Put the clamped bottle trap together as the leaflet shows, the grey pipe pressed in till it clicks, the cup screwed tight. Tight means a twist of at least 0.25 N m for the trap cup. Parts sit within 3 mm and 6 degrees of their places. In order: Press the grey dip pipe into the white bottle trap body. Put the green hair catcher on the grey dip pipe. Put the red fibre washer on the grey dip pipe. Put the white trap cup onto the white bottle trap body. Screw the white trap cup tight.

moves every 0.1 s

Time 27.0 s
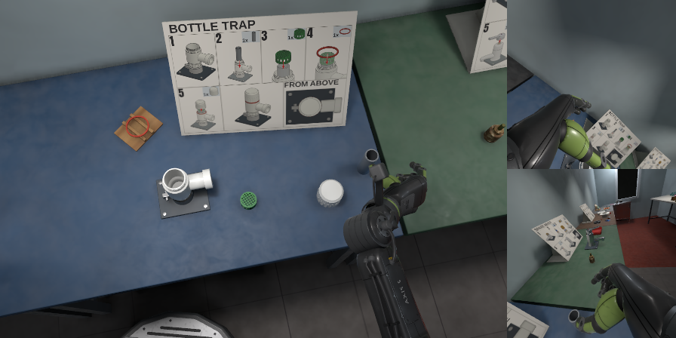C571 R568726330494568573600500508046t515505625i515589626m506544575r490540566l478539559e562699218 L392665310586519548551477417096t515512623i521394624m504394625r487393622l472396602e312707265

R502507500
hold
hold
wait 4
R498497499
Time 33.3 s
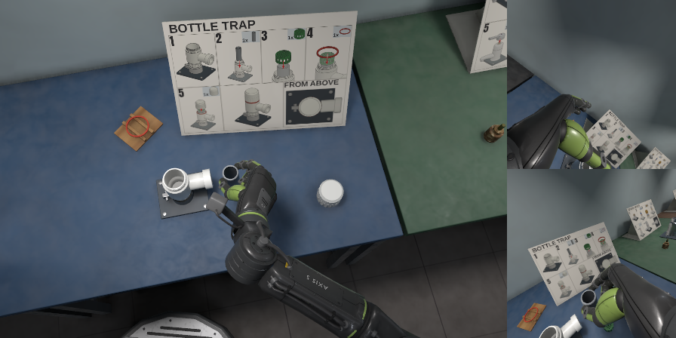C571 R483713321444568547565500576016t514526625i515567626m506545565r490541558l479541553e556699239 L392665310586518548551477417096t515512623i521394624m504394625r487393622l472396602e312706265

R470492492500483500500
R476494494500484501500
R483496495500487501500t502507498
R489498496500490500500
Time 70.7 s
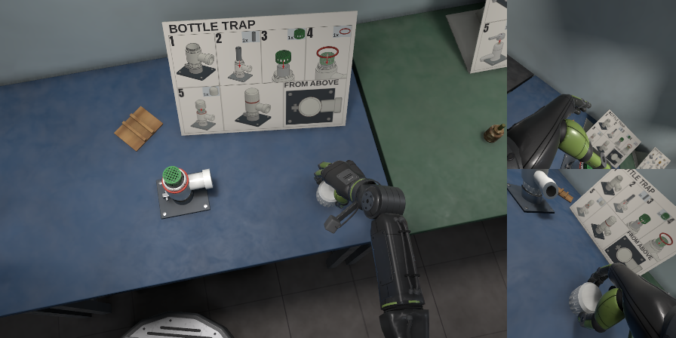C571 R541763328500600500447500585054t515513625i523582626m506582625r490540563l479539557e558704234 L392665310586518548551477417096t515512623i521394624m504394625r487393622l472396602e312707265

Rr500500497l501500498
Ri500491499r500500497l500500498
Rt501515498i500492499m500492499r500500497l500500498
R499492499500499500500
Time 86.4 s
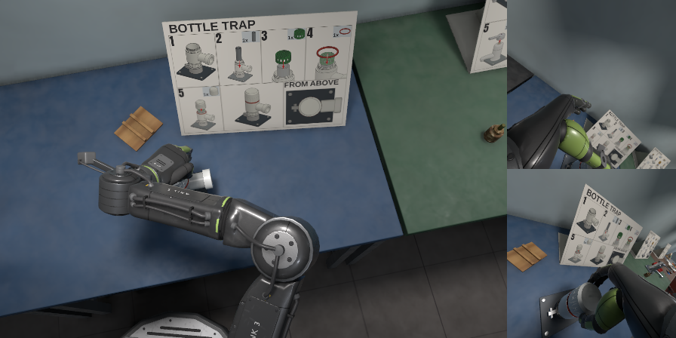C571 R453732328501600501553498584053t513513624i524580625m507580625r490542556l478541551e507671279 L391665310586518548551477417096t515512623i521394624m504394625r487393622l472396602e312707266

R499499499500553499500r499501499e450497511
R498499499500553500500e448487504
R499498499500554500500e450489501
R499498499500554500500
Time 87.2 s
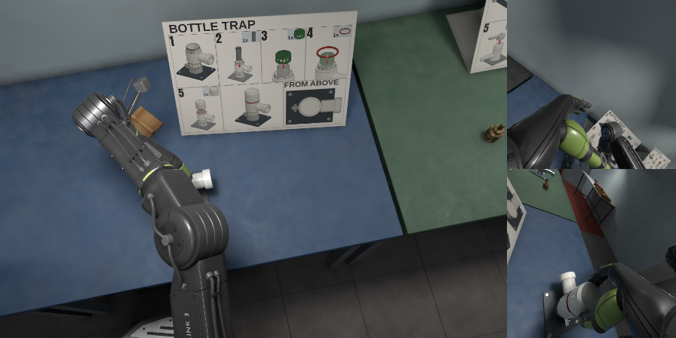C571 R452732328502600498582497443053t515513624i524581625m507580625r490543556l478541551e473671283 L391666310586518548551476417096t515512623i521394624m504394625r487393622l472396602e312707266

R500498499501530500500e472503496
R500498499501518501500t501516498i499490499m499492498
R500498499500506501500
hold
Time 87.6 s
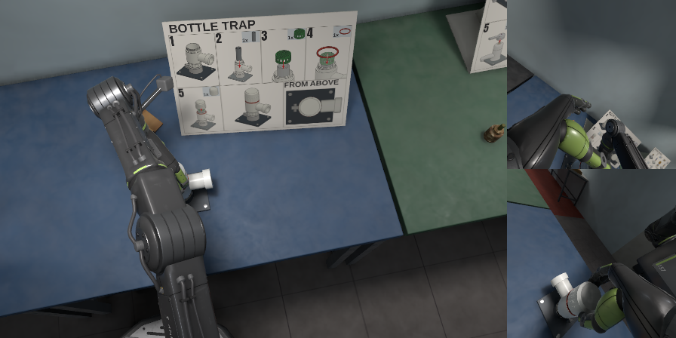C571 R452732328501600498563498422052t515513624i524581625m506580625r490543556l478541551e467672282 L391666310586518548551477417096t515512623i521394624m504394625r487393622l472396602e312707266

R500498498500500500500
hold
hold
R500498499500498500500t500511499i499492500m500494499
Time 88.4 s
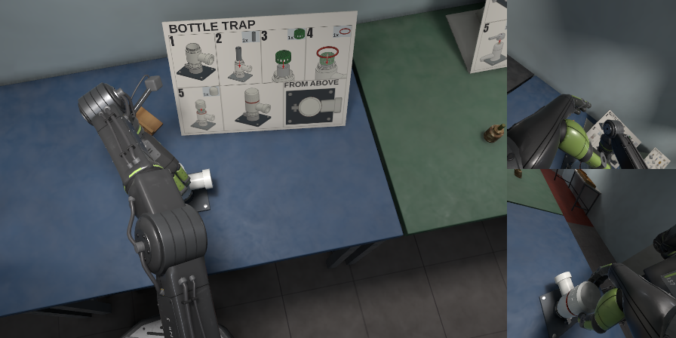C571 R452732328502600498578497438057t515511624i524585626m506583625r490543556l478541551e467669281 L391666310586518548551477417096t515512623i521394624m504394625r487393622l472396602e312707266

R502499499500456500500t499492500i500507500m500507500r500500503l500500503e528488500
R502498499501450500500t500494500i500505500m500505500r500499503l500499503e536491501
R502499499501449500500t500497500i500501500m500502500r500498507l501498506e537492499
R501498499501449500500r500499504l501499504
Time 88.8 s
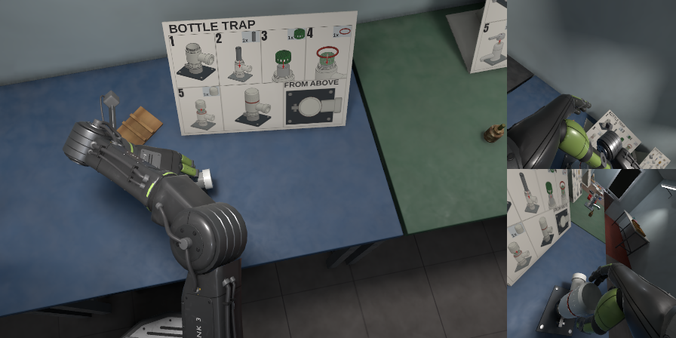C571 R452732328503600500600497507069t515505624i524589626m506589625r490541561l478540556e482664281 L391665310586518548551477417096t515512623i521394624m504394625r487393622l472396602e312706266

R500498499501450500500r500500504l500500503
R501498499501450500500r500500502l500500502e535484489
R501499499500450500500r500500502
R502500499500449500500r500500502e542493486
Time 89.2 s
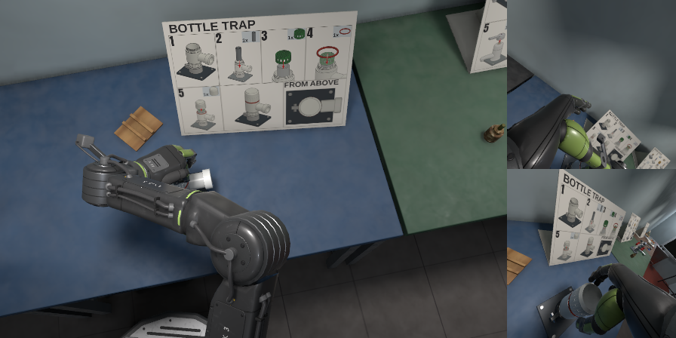C571 R452732328502600502574497567069t515505624i524588626m506588625r490541564l478540558e497658276 L391665310586518548551477417096t515512623i521394624m504394625r487393622l472396602e312706266

R502499499500449500500l501500501
R502499499500450500500
R502499499500450501500r500499501e547510485
R502500499500452501500
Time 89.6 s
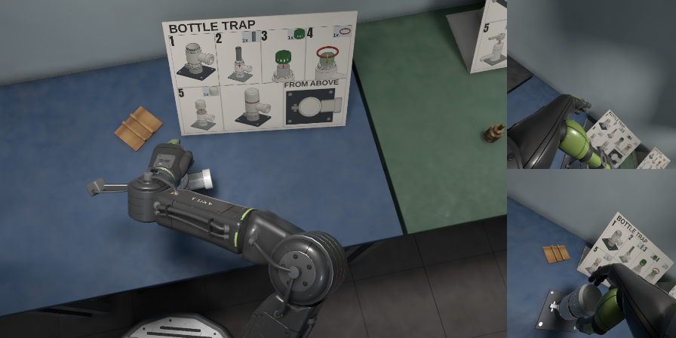C571 R452732328500600502499498600069t515505624i524588626m506588625r490540566l479540559e517660270 L391665310586518548551477417096t515512623i521394624m504394625r487393622l472396602e312707266

R502499499501454500500
R502500500500458500500e527517490
R502500500500462501500
R501499500500464501500
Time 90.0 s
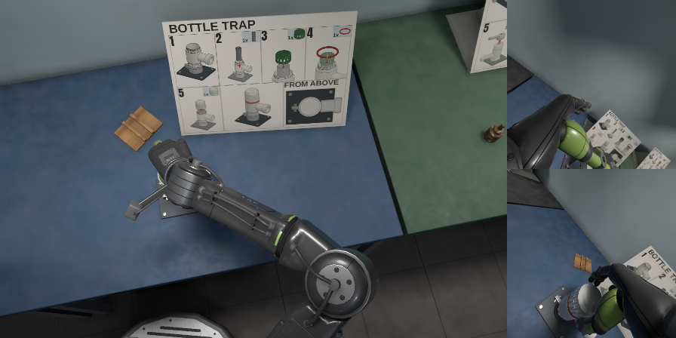C571 R452732328499600502447498585069t515505624i524588626m506588625r490540566l479540559e529667265 L391666310586518548551477417096t515512623i521394624m504394625r487393622l472396602e312707266

R501499500500465501500e514535504
R501500500500464500500e510547509
R502501499500462500500e502552513
R502500499500457500500e490546517
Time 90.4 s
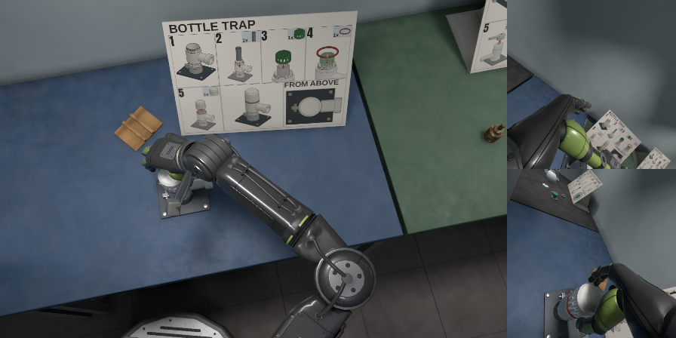C571 R452732328498600501408497539069t515505624i524588626m506588626r490540566l479540559e533684269 L391666310586518548551477417096t515512623i521394624m504394625r487393622l472396602e312707266

R502500499500453500500
R500499498500450500500
R499498498500452500500
R499499499501470500500
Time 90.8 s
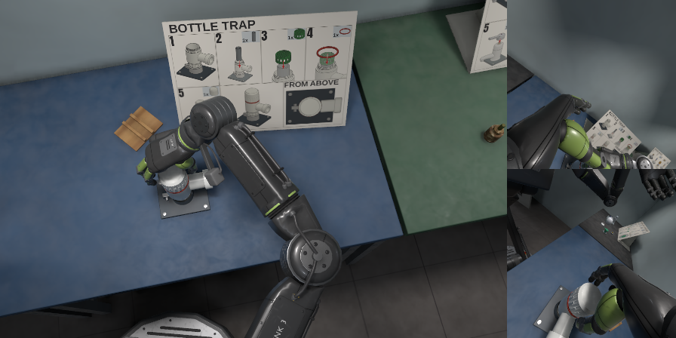C571 R452732328497600499404497472069t515505624i524588626m506588626r490540566l479540559e521694278 L391666310586518548551476417096t515512623i521394624m504394625r487393622l472396602e312707266

R499499499501489500500
hold
hold
hold
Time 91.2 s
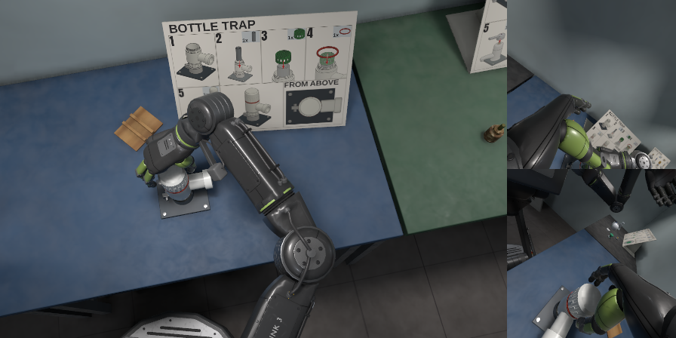C571 R452732328497600499405497468069t515505624i524588626m506588626r490540566l479540559e518694279 L391665310586518548551477417096t515512623i521394624m504394625r487393622l472396602e312707266

hold
hold
R501499499
Rt500506500i500495500m500494500
Rt500512500i500489500m500488500
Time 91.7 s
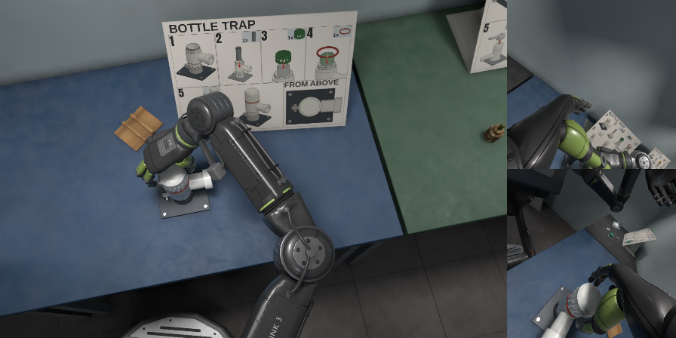C571 R452732328497600499405497468066t515506624i524587626m506587626r490540566l479540559e518694279 L391666310586518548551477417096t515512623i521394624m504394625r487393622l472396602e312707266

Rt500512500i500489500m500488500
Rt500501500i500501500m500500499
Rt501507500i499501500m500500499r500500498l500500499
Rt501513499i499497500m500497499r500500497l500500497
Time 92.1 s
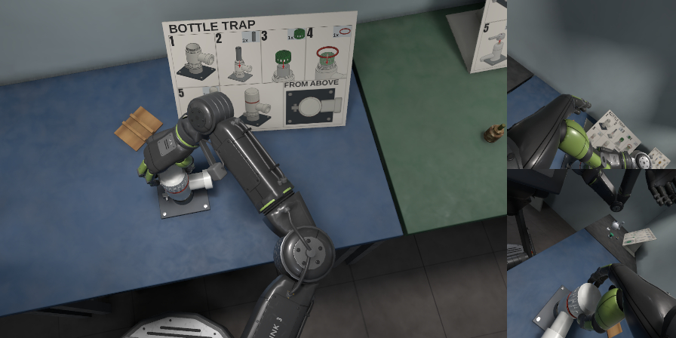C571 R452732328497600499405497468055t515511625i523582626m506581625r490540565l479540559e518694279 L391666310586518548551477417096t515512623i521394624m504394625r487393622l472396602e312707266

R501499498500503500500t501515498i499495499m500494499r500500497
R500499498500522500500t501517498i500492499m500491499r500500497l501501498e519497490
R500499499500541499500i500492499r500500497l501501498
R501499498500548500500t501517498l501501498e533487478
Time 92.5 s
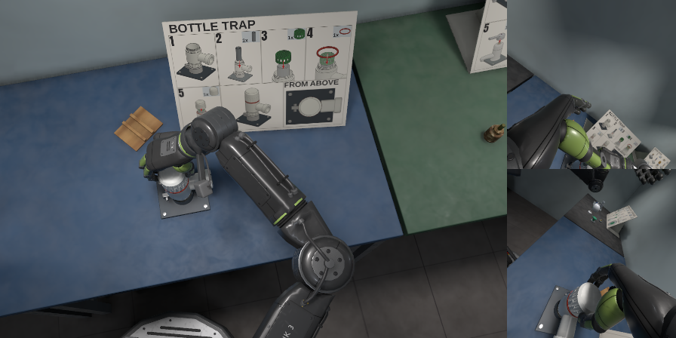C571 R452732328499600500400499507053t515512624i524580625m506580625r490540561l479540555e526693275 L391665310586518548551477417096t515512623i521394624m504394625r487393622l472396602e312707266

R500499499500546500500r500500497l500500498e526479479
R500499499500544500500l500500498
R500499499501542500500t502517498r500501497l500500498
R500500499501540500500
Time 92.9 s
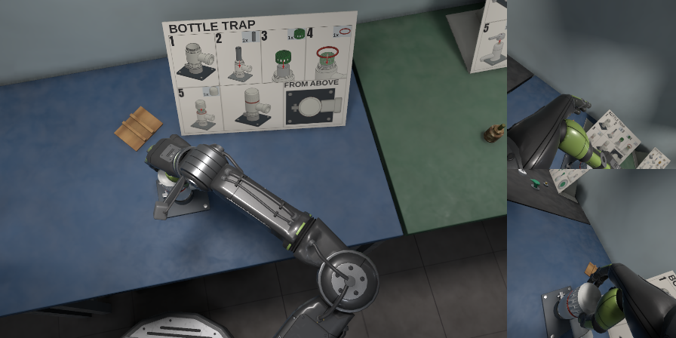C571 R452732328499600502424498565053t514513624i524580625m506580625r490540558l478541553e534684268 L391665310586518548551477417096t515512623i521394624m504394625r487393622l472396602e312707265

R500499499500540500500r500501498l500501498e493472498
R500499500500540500500
R500500500500542500500
R500500499500547500500t502517498m500492498r500502499e472483514
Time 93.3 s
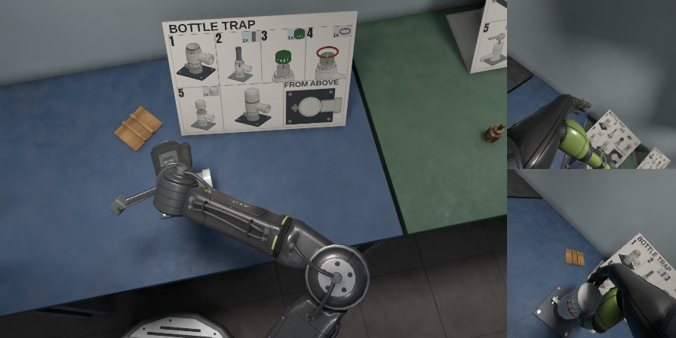C571 R452732328501600503467498594053t515512624i524580625m506580625r490541557l478542551e529674269 L391665310586518548551477417096t515512623i521394624m504394625r487393622l472396602e312707266

R499499499500551500500
R499499499500553500500e455487521
R499499499500554500500
R500499499500554499500e448495519
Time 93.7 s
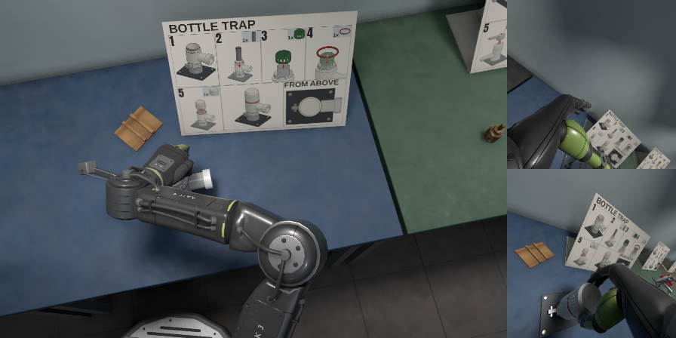C571 R452732328502600502550497587053t514512624i524580625m506580625r490543556l478542551e512669277 L391665310586518548551477417096t515512623i521394624m504394625r487393622l472396602e312707266

R500500499500554499500
R500500499499554500500e452505514
R500500498499554500500t504517498e451500509
R499500498499554500500e451497504
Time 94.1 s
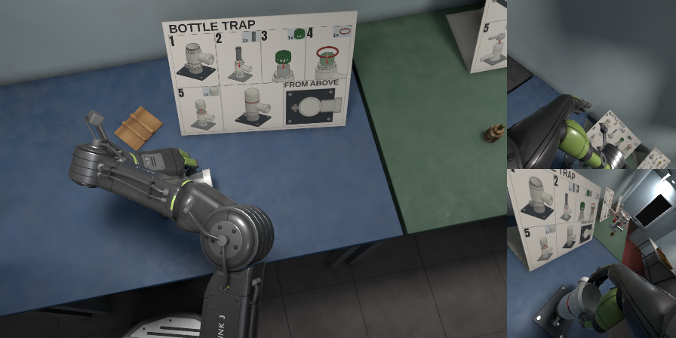C571 R453733328504600500597496525053t515512624i524580625m506580625r490543556l478542551e492668282 L391665310586518548551477417096t515512623i521394624m504394625r487393622l472396602e312707266

R499499499500553500500
R500500498499553500500e464517506
R500500498499551500500e462510501
R499500498499541500500e465502496
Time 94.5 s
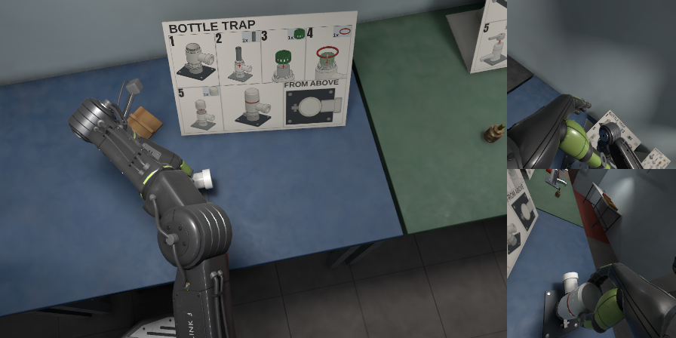C571 R453733328504600498588495452053t516513624i524581625m506580625r490543556l478542551e476672283 L391666310586518548551476417096t515512623i521394624m504394625r487393622l472396602e312707266

R499500498500532501500e470501496
R500499498500528502500e473502496
R500499497501522501500
R500499497501511500500
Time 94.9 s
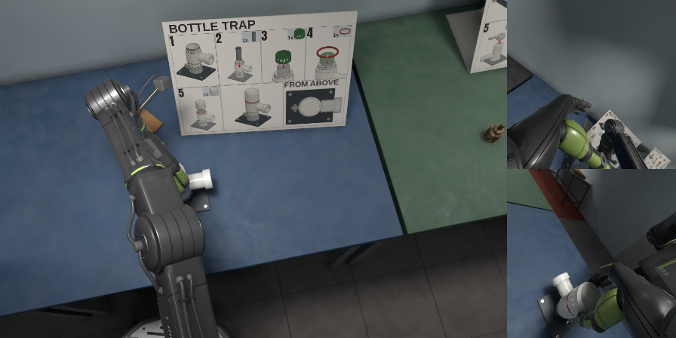C571 R452733328502600498564497424053t518513624i524581625m506580625r490543556l478542551e466671282 L391666310586518548551477417096t515512623i521394624m504394625r487393622l472396602e312706266

Rt499517498
hold
hold
R500499498499499501500t499509499i499496500m500495499
R500499499499496501500t500501500i500499500m500499500
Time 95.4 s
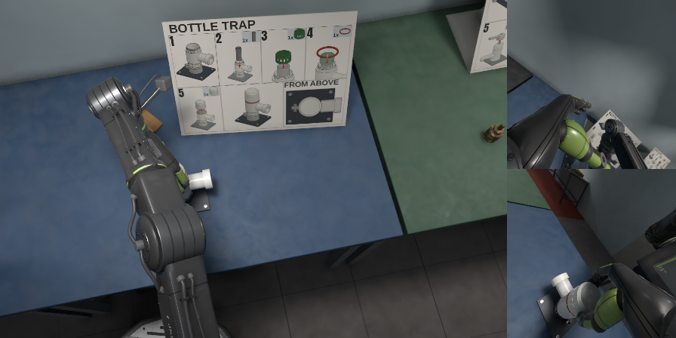C571 R452733328502600497565497424053t518513624i524581625m506580625r490543556l478542551e466672282 L391666310586518548551477417096t515512623i521394624m504394625r487393622l472396602e312706266

R500499499500489500500t500498500i500502500m500502500
R500499499500480500500t500496500i500504500m500504500e503492498
R501500499500466500500t499492500i500507500m500507500r500499502l500499501e515486498
R503500499500453500500t498494500i500506500m500506500r500499504l501498503e529484499
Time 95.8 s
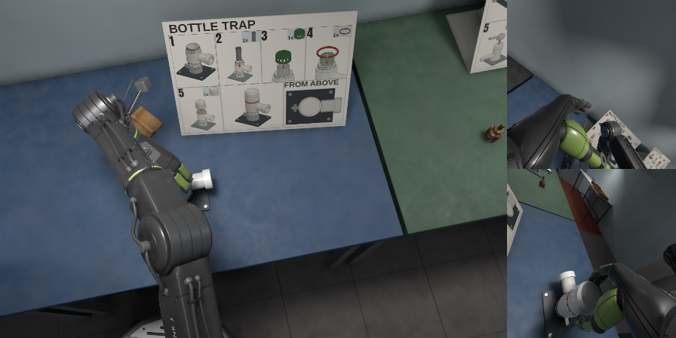C571 R452733328503600497589496455065t517507625i524588625m506586625r490542557l478541552e469668281 L391665310586518548551476417096t515512623i521394624m504394625r487393622l472396602e312706266

R502499498501447501500i500503500l501498505e540488500
R502497499501446501500i499500500r500499506e541490498
R502498499502445501500t499500500i500499500
R501498499502445500500i500499500r500499505l500500502
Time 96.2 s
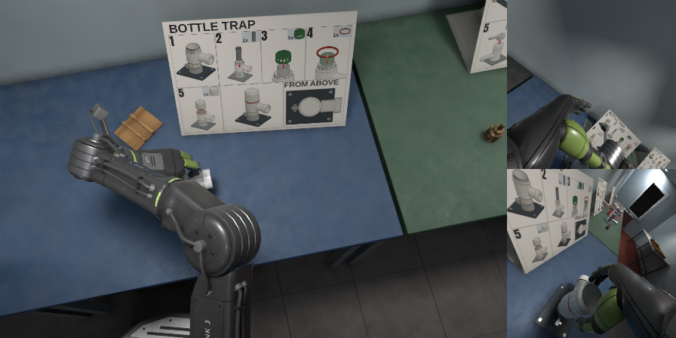C571 R452733328502600500594498534069t516505625i524589625m506588625r490541563l479539556e487662280 L391665310586518548551477417096t515512623i521394624m504394625r487393622l472396602e312707266

R501499499501446500500r500500502
R501499499500446500500r500500502l500500502
R502499499500446501500l500500502
R502499499500446501500e551505484
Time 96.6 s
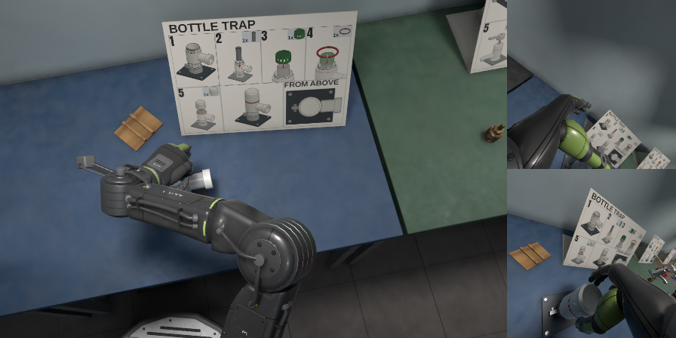C571 R452733328501600501549498587069t515505625i524589625m506588625r490541566l479539558e506659274 L391665310586518548551477417096t515512623i521394624m504394625r487393622l472396602e312707266

R502500499500446501500
R502500499501447501500e546515483
R502500500501454501500
R502499500500460501500
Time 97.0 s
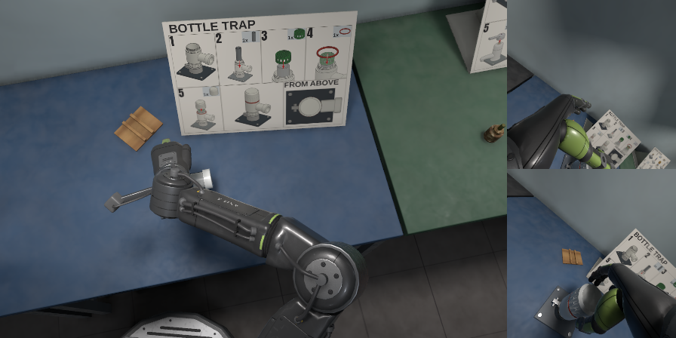C571 R452733328499600502474498597069t515505625i524589625m506588625r490541566l478539559e525664267 L391665310586518548551477417096t515512623i521394624m504394625r487393622l472396602e312707266

R502500500499463501500
R502500500500464501500
R501500500500465501500
R501499499500465501500e508538507
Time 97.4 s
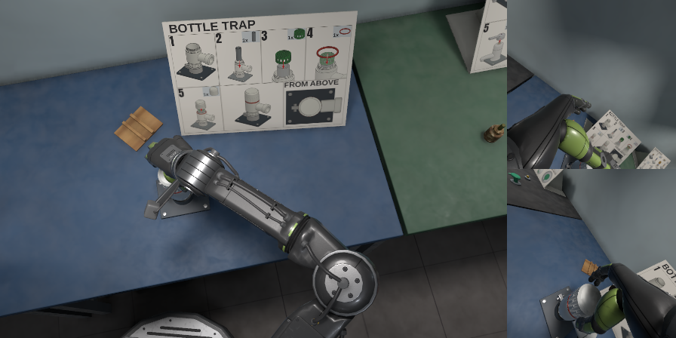C571 R452732328498600501424498565069t515505625i524589625m506588625r490541566l478539559e532674266 L391665310586518548551477417096t515512623i521394624m504394625r487393622l472396602e312707266

R501500499500461501500e502549512
R502500499500458501500e492553517
R502500499500454500500
R501500499501449500500
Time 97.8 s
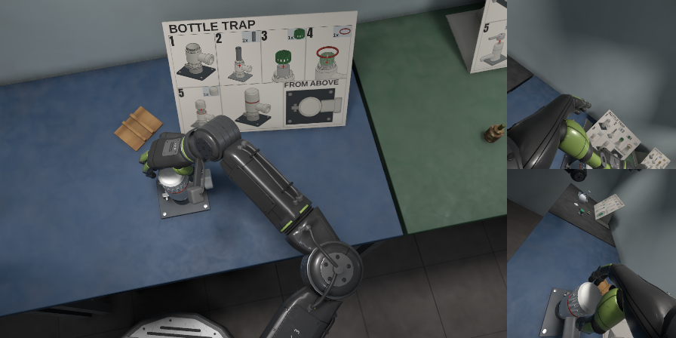C571 R453733328497600498400497507069t515505625i524589625m506588625r490541566l478539559e529693273 L392665310586518548551477417096t515512623i521394624m504394625r487393622l472396602e312706265

R499499498501456501500
R498498498500476501500
hold
hold
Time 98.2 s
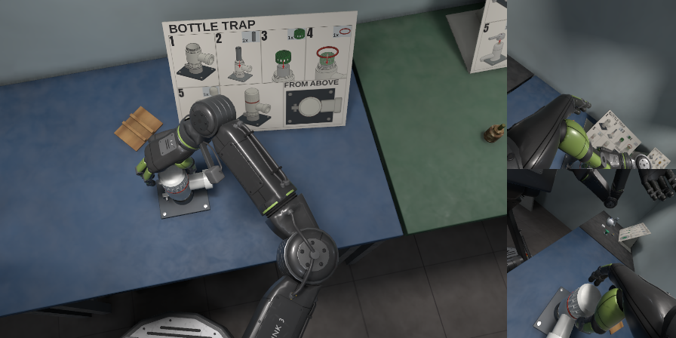C571 R452733328496600497403496476069t515505625i524589625m506588625r490541566l478539559e520695278 L391666310586518548551476417096t515512623i521394624m504394625r487393622l472396602e312706265

hold
hold
hold
hold
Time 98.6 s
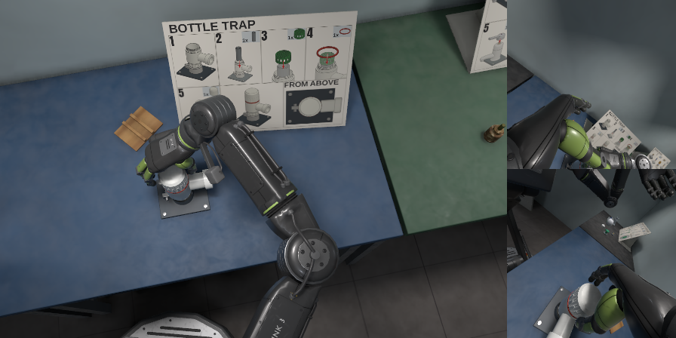C571 R452733328497600497403496476069t515505625i524589625m506588625r490541566l478539559e520695278 L391665310586518548551477417096t515512623i521394624m504394625r487393622l472396602e312706265

hold
Rt500510500i500490500m500489500
Rt500511500i500488500m500488500
Rt500511500i500489500m500489500
Rt500497500i500499500m500501500
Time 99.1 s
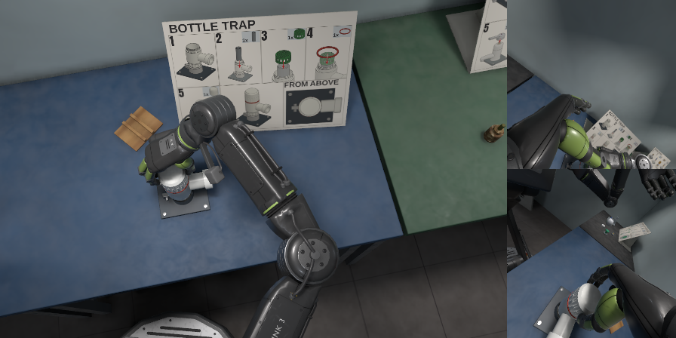C571 R452733328497600497403496476055t515510625i524579626m506580626r490541566l478539559e520695278 L391665310586518548551477417096t515512623i521394624m504394625r487393622l472396602e312706265

Rt500508499i499496499m500496499r500500499
Rt501521497i499491498m500490497r500500497l501500498
Rt502531494i499486498m499486496
R501499499r500500497l501500497
R501499499501510500500t501530494i498484498m500484496r499500497
